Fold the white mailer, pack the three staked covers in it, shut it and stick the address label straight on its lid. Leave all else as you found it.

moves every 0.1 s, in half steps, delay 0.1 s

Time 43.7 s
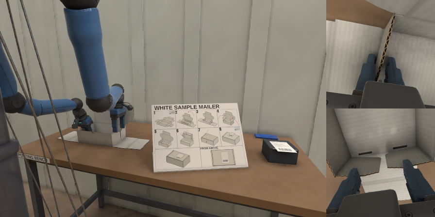C513 R438589515499600499530502595072e440531436 L384605538511593536595500470020e343534447

hold
hold
hold
hold
L500504502
L500512498
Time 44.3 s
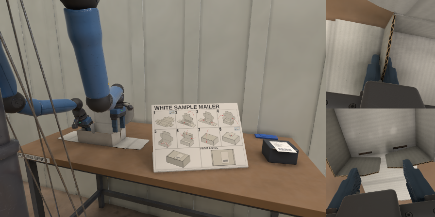C513 R438589515499600499530502595072e440531436 L384605538511593536595500470007e343534447

L499522494
L498528492
L498526492
L496530491
L496532491498500500504
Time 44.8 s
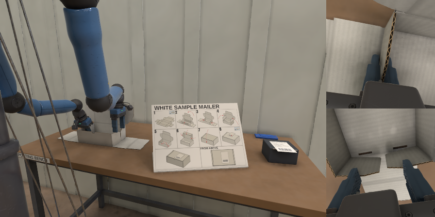C513 R438589514499600499530501595072e440531436 L384607537511592536595500470008e343534447

hold
hold
hold
hold
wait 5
L499514496498500500531
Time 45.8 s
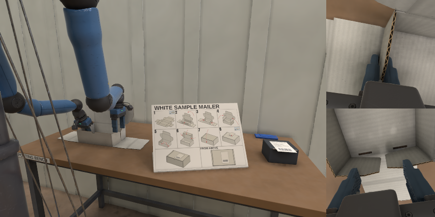C513 R438589514499600499530501595072e440531436 L384607537511592536595500470009e343534447

L500500502
L501494504
L501488506
L500476502
L500462500
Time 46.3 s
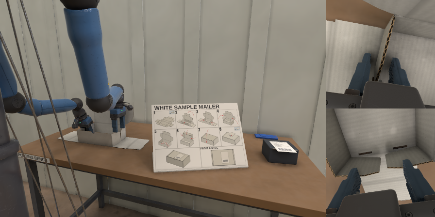C513 R438589514499600499530502595072e440531435 L384605538511593536595500470040e343534447

L498438502
L495416503
L485410505498500498500
L469422509496500499500
L442454517492502500500
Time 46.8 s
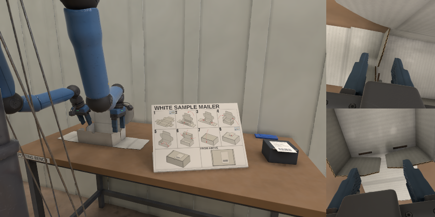C513 R438589514499600499530502595072e440531436 L380583538512593535595499470040e341534446

L416486520487502499500
L407504523485502497500
L407514523487502497500
L414536521492502500500
L427556520494500501500
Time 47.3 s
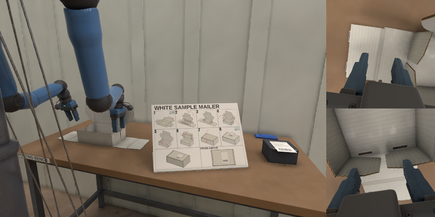C513 R438589514499600499530502595072e440531436 L357585544515596524595493468040e338533451

L442572517496500501500
L456580514
L475568510
L491550504
L502540500
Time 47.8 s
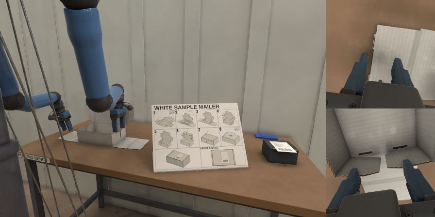C513 R438589514499600499530502595072e440531436 L346602547515596522595493468040e336533455

L506536499
L504522501
L500508502
hold
hold
L502500502498502492500
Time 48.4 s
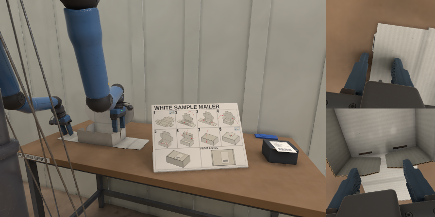C513 R438589514499600499530502595072e440531436 L347607547514596522595493468040e336532456

L506498499497504486500
L512498497
L516498497497502497500
L512494497
L508486500500500498500
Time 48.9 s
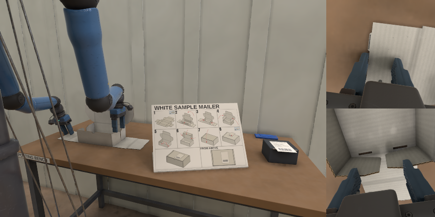C513 R438589514499600499530502595072e440531436 L349607546521596520593487467041e336532456

L508480498499500494500
L506476499497502488500
L508472498494506483500
L512468497493508477500
L520466496493506479500
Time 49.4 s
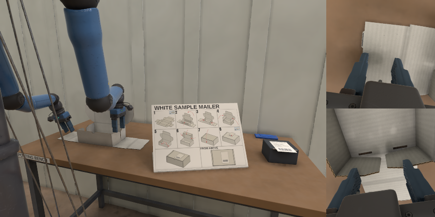C513 R438589514499600499530502595072e440531436 L351600545531594517590476465040e335532457

L525468492494504483500
L533470491495504489500
L537474490496502493490
L539480489
L539486491500500498484
